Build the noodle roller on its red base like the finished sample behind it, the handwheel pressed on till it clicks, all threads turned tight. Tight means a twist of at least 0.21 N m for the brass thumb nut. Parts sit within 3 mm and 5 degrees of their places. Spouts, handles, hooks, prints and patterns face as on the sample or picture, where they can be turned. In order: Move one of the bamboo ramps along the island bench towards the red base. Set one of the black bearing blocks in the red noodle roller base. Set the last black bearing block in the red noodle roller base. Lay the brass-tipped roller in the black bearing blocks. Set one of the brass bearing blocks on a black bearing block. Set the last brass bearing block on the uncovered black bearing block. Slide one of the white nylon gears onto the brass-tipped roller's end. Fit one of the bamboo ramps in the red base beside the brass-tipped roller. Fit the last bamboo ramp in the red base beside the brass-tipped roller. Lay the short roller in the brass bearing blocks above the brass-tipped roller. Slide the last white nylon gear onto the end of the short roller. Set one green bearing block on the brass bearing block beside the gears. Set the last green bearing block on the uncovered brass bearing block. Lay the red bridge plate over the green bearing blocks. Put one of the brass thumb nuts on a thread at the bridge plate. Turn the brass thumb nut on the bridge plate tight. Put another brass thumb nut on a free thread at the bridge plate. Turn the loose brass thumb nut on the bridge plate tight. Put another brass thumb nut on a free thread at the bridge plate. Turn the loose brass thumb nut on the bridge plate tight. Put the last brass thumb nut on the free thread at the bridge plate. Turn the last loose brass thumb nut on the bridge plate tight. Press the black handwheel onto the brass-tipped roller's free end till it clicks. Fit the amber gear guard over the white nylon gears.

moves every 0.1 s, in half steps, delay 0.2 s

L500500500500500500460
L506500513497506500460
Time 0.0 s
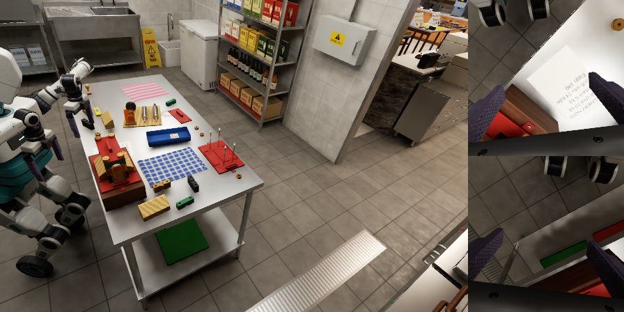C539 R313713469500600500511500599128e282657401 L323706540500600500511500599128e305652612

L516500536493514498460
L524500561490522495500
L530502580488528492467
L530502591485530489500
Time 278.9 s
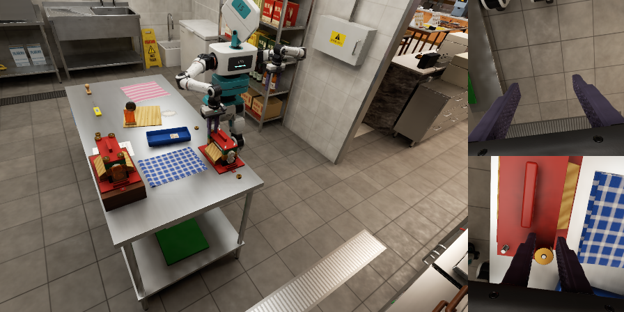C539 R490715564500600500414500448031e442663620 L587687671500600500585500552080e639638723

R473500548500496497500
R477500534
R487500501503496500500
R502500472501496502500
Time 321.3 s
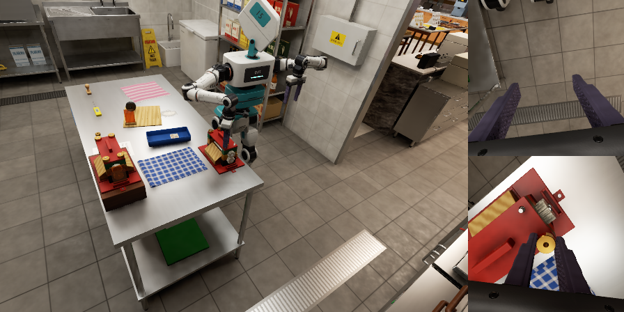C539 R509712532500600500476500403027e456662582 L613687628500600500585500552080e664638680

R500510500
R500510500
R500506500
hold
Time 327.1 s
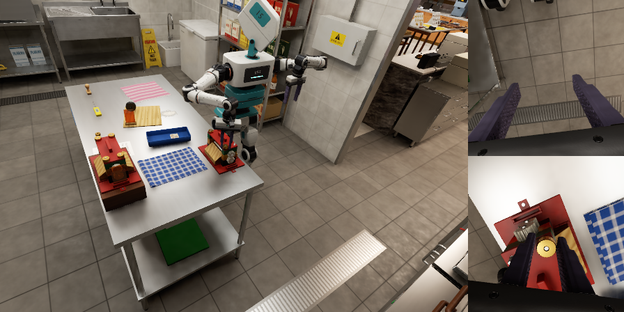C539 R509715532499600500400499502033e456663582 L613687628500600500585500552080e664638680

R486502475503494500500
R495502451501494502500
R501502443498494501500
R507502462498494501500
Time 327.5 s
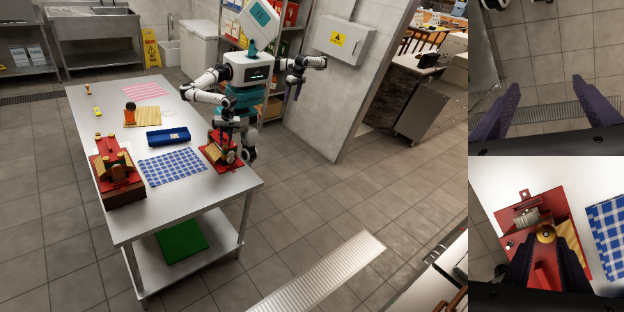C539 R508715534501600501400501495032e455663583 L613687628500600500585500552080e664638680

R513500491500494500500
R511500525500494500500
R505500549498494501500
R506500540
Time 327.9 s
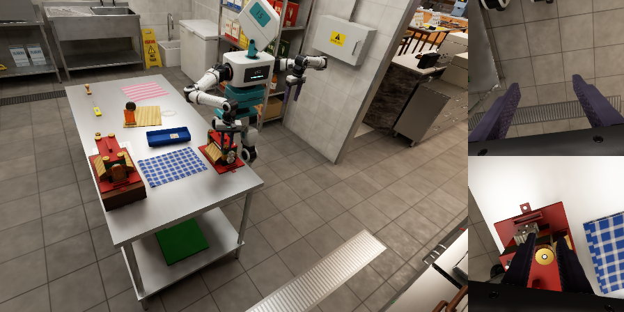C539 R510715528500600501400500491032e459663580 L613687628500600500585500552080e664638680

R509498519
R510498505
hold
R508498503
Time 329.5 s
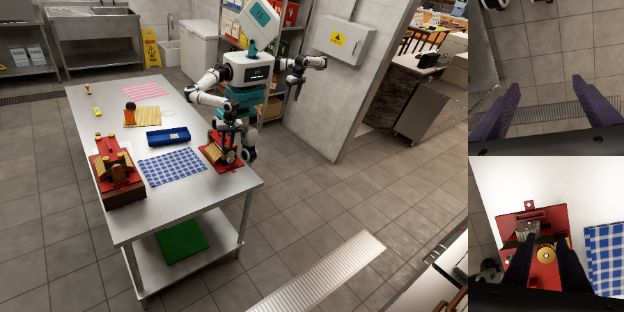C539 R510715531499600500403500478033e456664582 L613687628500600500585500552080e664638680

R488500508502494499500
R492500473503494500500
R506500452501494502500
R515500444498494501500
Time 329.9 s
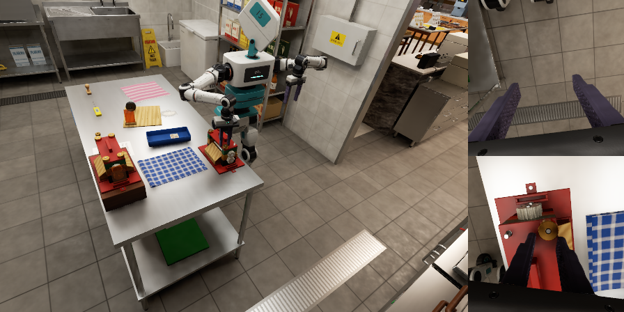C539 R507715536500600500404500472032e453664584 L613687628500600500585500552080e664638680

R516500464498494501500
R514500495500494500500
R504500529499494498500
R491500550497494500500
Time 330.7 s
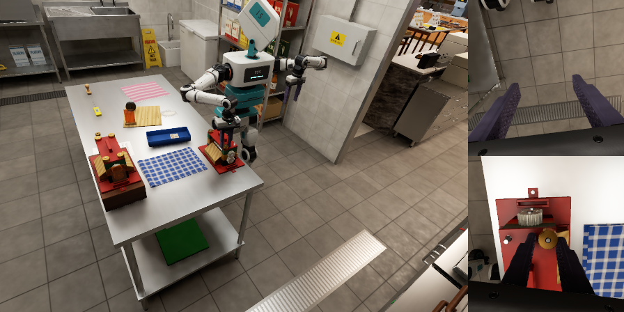C539 R508715535500600499407499464032e453664584 L613687628500600500585500552080e664638680

R513502454502494499500
R520502447500494500500
R521502466498494501500
R516500497498494501500
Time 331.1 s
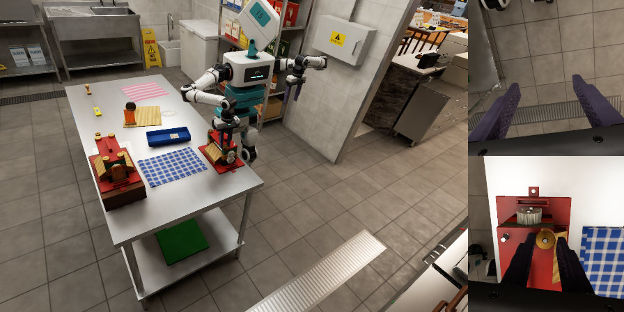C539 R509715532501600501409501459032e456664582 L613687628500600500585500552080e664638680

R501498528497494500500
R484498549497494500500
R477500552502494499500
R479500537502494499500
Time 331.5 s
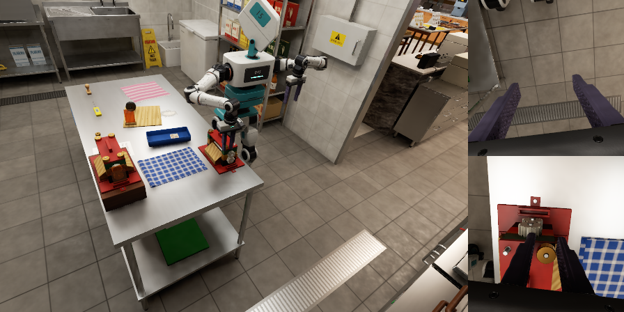C539 R511716530500600500411500455033e458664581 L613687628500600500585500552080e664638680

R487500501502494499500
R499500472503494500500e515490490
R517500456501494502500e538492477
R527500449498494501500
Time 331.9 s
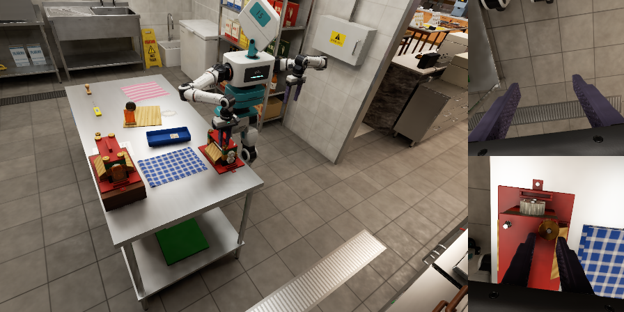C539 R506715535501600500413501450032e453663584 L613687628500600500585500552080e664638680

R523500469498494501500
R516500500500494500500
R497500527499494498500
R479500545497494500500
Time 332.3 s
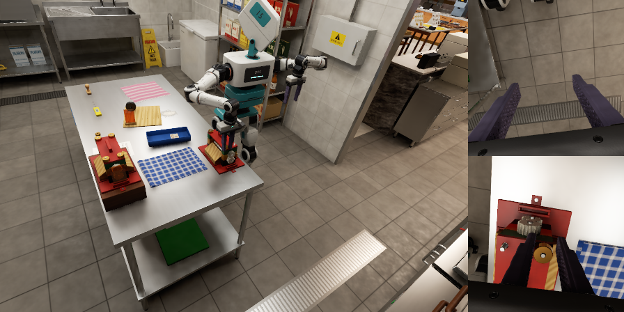C539 R512716528500600501416500446032e460663580 L613687628500600500585500552080e664638680

R471500549500494500500
R472500535503494500500
R486500502503494500500
R502500472502494499500
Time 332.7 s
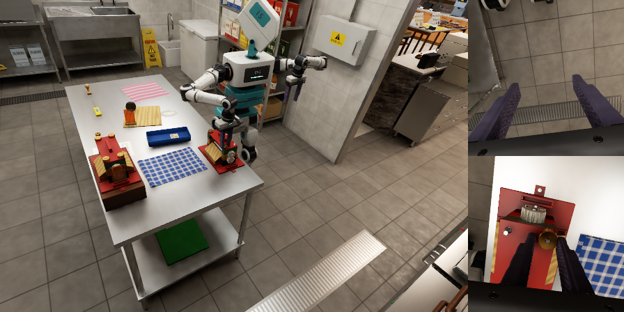C539 R508716535500600499418499442032e453663584 L613687628500600500585500552080e664638680

R524502458502494499500
R533500452498496501500
R523500466
R508500485
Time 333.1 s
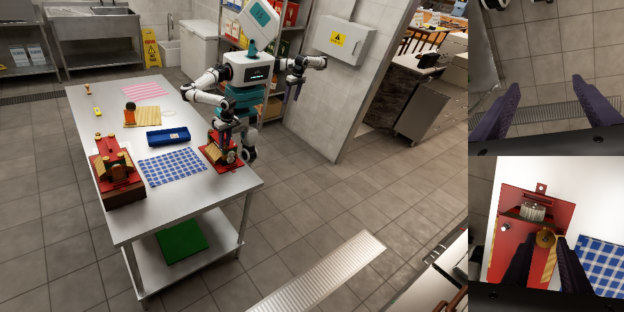C539 R509716531500600501422501438032e458664581 L613687629500600500585500552080e664638680

hold
R500500500
R500500500500498500500
hold
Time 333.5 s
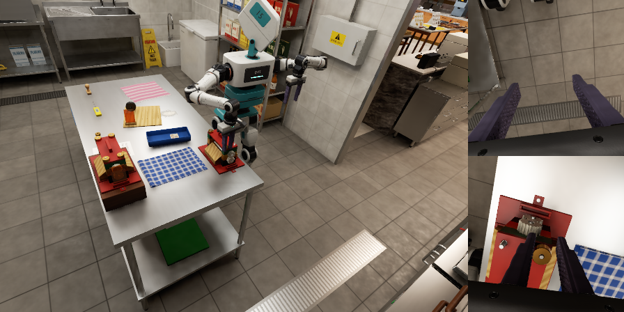C539 R511716528500600500422500438032e460663580 L613687628500600500585500552080e664638680

R501500502
R505500506500498500500
R509500513500496500500
R494500529500494500500
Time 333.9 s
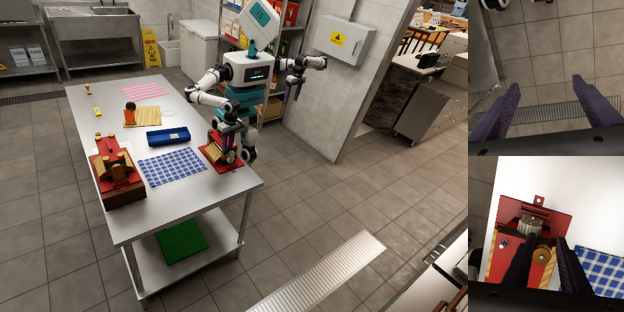C539 R511716528500600500423500437032e460664580 L613687628500600500585500552080e664638680

R473500542500492500500
R457502551504494502500
R465498533502494499500
R486500502503494500500
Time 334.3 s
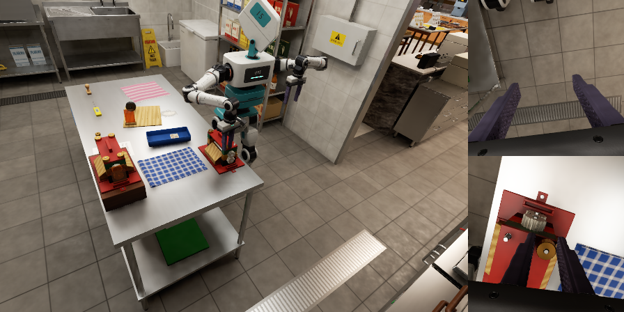C539 R508716533500600499426499433032e452664584 L613688628500600500585500552080e664638680

R506502473503494500500
R519502476
R521498481497500500467
R512500492
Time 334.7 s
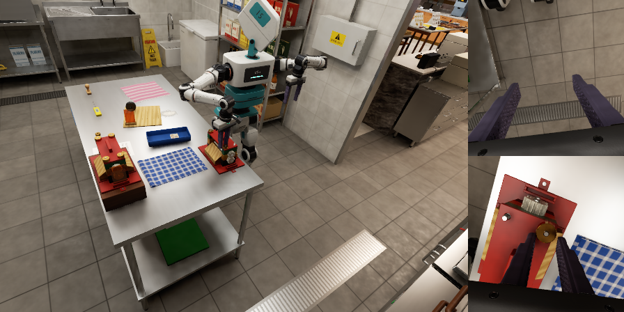C539 R507716534500600501429501429032e454664583 L613687628500600500585500552080e664638680

R504500499
hold
hold
hold
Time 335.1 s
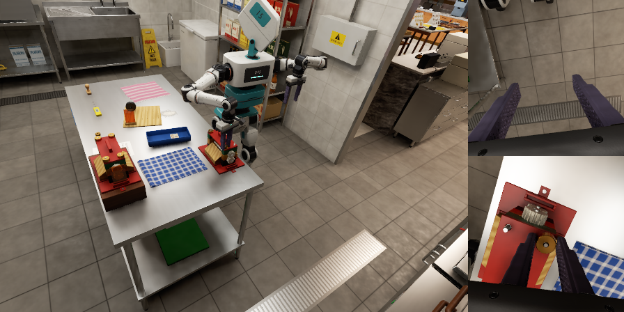C539 R509716532500600500429500430029e455664583 L613687628500600500585500552080e664638680

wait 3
R500500500500546500500
R500500500500590500500
R500500500500602500500
R500500500500606500500
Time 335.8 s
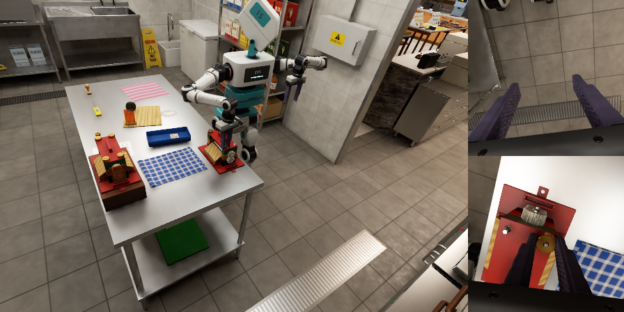C539 R509716532500600500414500448028e455664583 L613687628500600500585500552080e664638680

R500500500500610500500
R500500500500464500500
hold
hold
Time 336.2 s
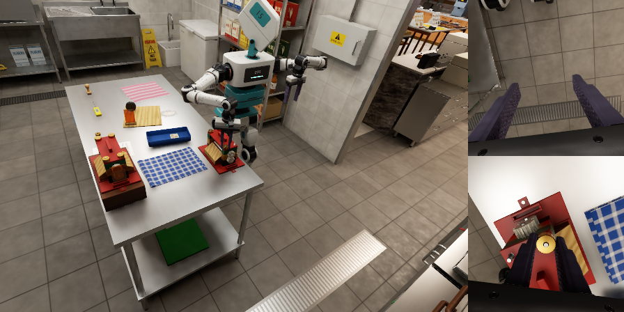C539 R509716532500600500401500513029e455665583 L613687628500600500585500552080e664638680

hold
hold
hold
R500500500500536500500
R500500500500572500500
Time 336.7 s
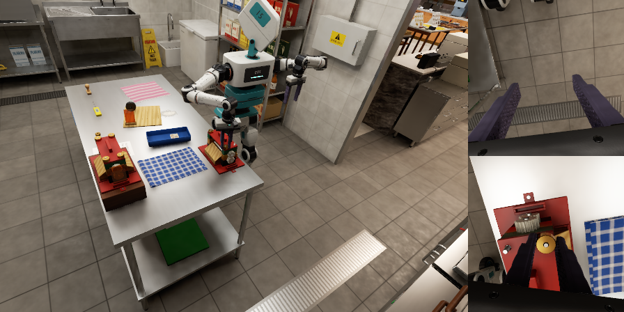C539 R509716532500600500402500478029e455665582 L613687628500600500585500552080e664638680

R500500500500584500500
R500500500500582500500
R500500500500554500500
R500500500500522500500
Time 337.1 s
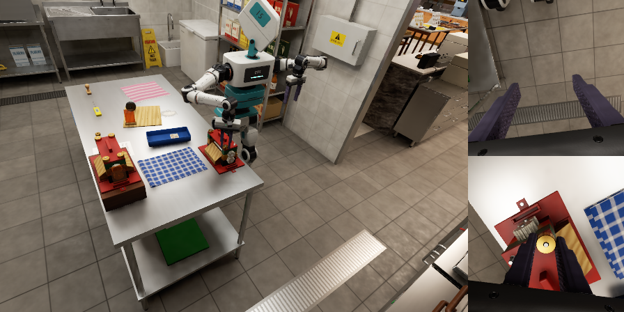C539 R509716532500600500403500526030e456665583 L613687628500600500585500552080e664638680

hold
hold
R500500500500502500511
hold
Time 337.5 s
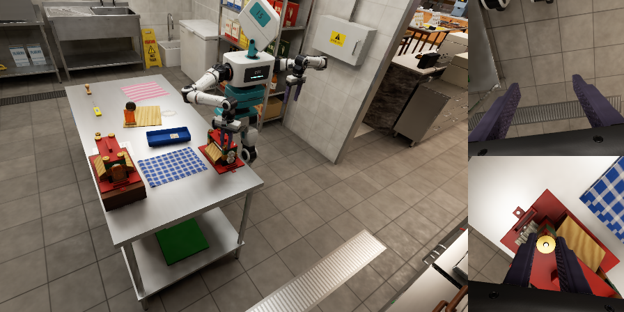C539 R509716532500600500409500541029e456665583 L613687628500600500585500552080e664638680

hold
hold
hold
hold
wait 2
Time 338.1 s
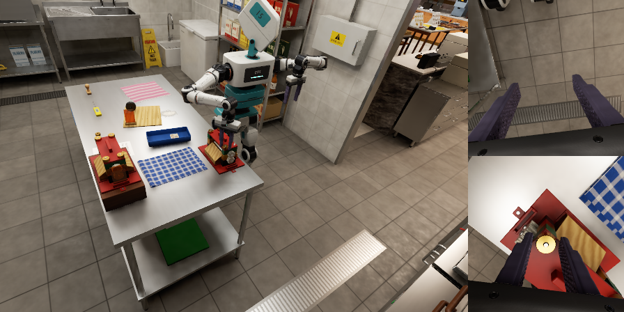C539 R509716532500600500409500542040e456665583 L613687628500600500585500552080e664638680

R497472500
R489450502498500501518
R454456511494506502500
R415476519491510505500
R395488520491512505500
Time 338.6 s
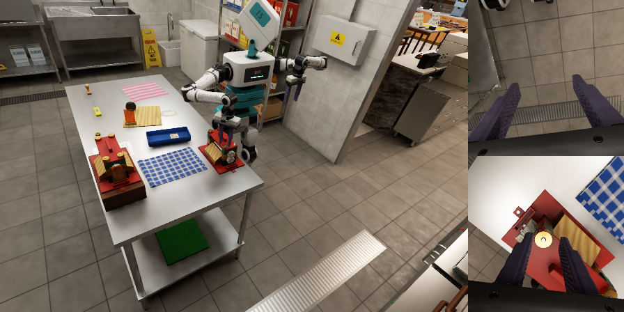C539 R505708533499600498410500543047e453663584 L613687628500600500585500552080e664638680

R394494522491512505500
R394496522490512506500
R394496522490514506500
R392496523491514508500
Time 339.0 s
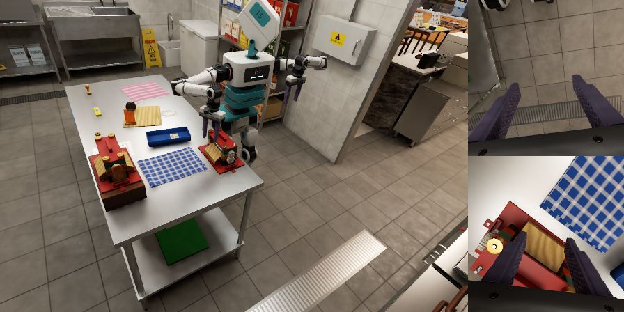C539 R481706538495599490414501551058e436660598 L613687628500600500585500552080e664638680

R392498523491512508500
R394500522491512508500
R395502523491512508500e461486577
R394504524491512508500
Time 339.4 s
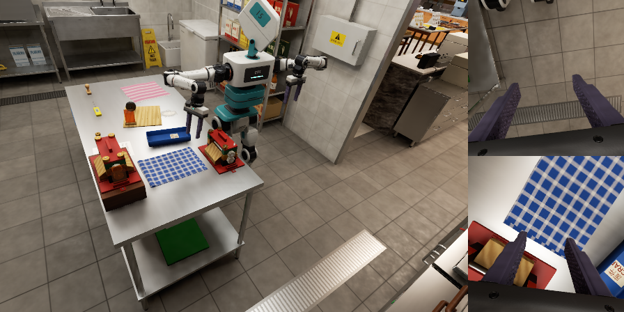C539 R457706543488598483420500560058e424655615 L613687628500600500585500552080e664638680

R392506523491514508500
R392508523492514509500
R394510522492512509500
R395512523491512508500e489492560
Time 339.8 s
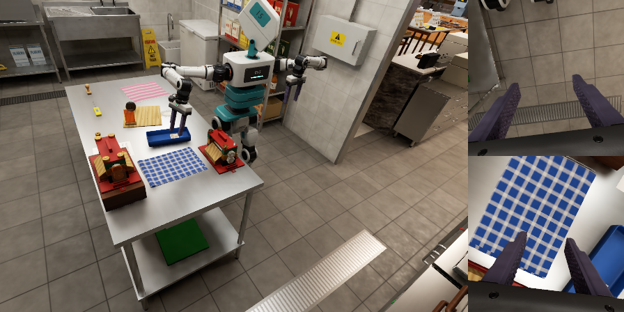C539 R433707548480596478426500568058e418652631 L613687628500600500585500552080e664638680

R394514524489512509500e492496558
R395516523491512511500e495494552
R395518523492512509500e497496545
R395522523492512509500e498502537
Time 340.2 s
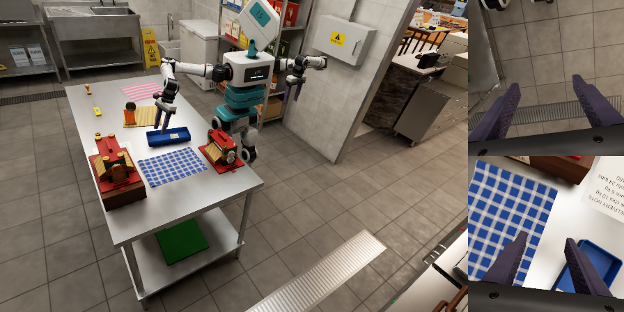C539 R410710553472592474433500574058e416650644 L613687628500600500585500552080e664638680

R395524523492514509500
R395524523492514509500
R396526525494512511500
R398528523494512511500
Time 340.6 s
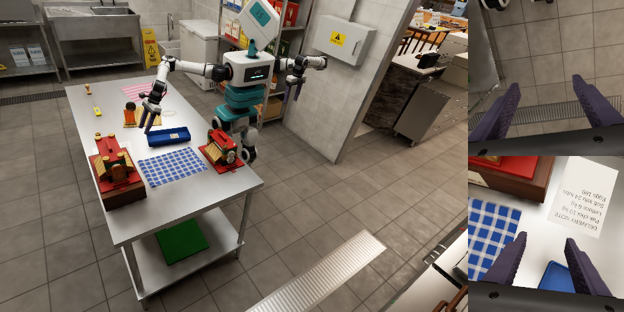C539 R386716558463589472440500580058e416650651 L613687628500600500585500552080e664638680

R398530523494512511500e499514508
R398532523494512511500e500518506
R401534523494512511500e499522498
R401536523494512511500
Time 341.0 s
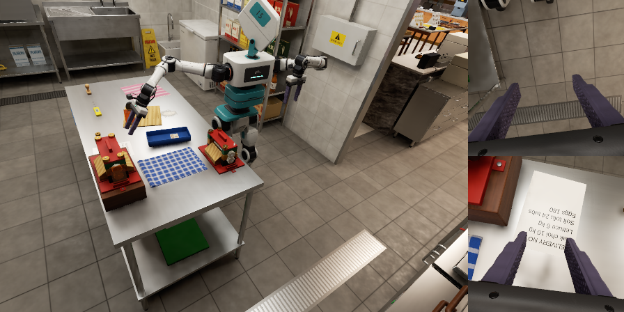C539 R363723563454584472448500585058e416653653 L613687628500600500585500552080e664638680

R402538522494512511500
R402538522494512511500
R407538521494510511500
R423532515495508510500
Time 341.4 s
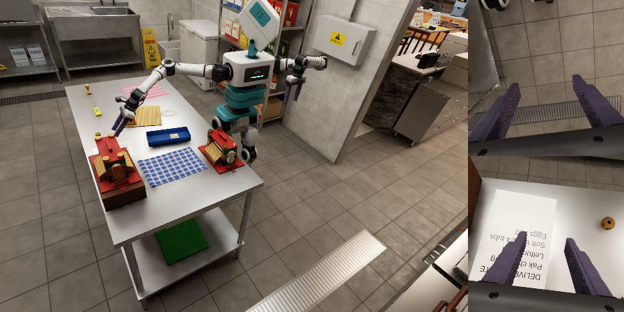C539 R341731569445579473456500590058e415658649 L613687628500600500585500552080e664638680

R443524511498508507500
R470512505
hold
R502500499498500501500
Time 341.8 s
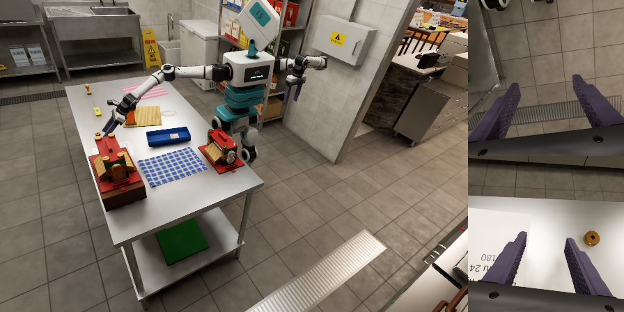C539 R328736571440576474461500592058e416663643 L613687628500600500585500552080e664638680

hold
hold
hold
hold
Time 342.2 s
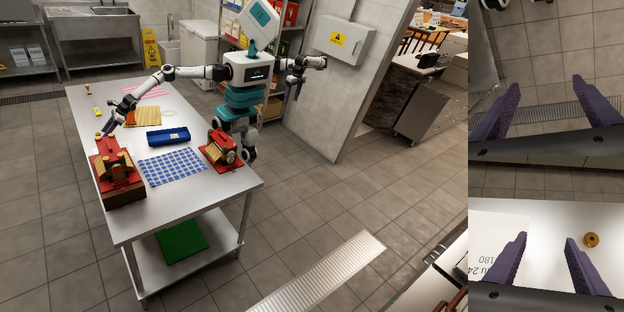C539 R328736571439575474461500592058e416662643 L613687628500600500585500552080e664638680

B496500500
B483500500
R498500501 B467500500
B456500500
B455500500
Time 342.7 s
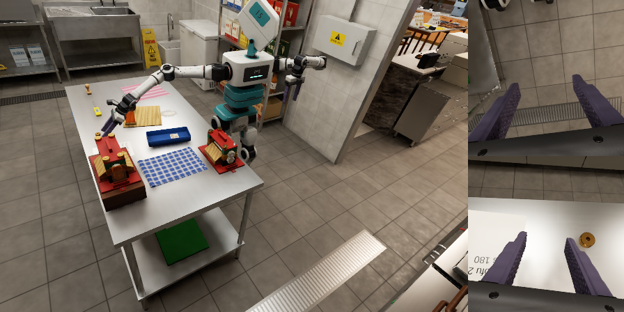C539 R325736577439575474461500592058e412662649 L610688634499600501585500552080e661638686

B462500500
B477500500
hold
hold
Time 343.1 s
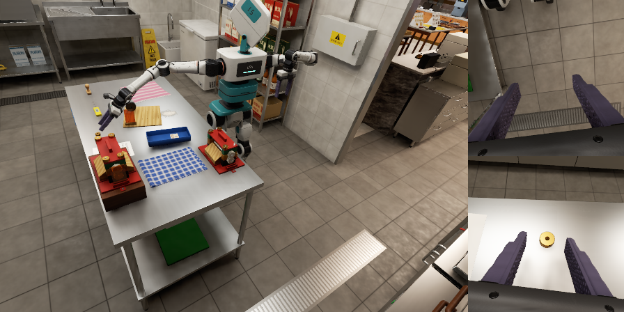C539 R316736592440575474461501592058e404663663 L601687649500600500585500552080e652638701

hold
hold
hold
hold
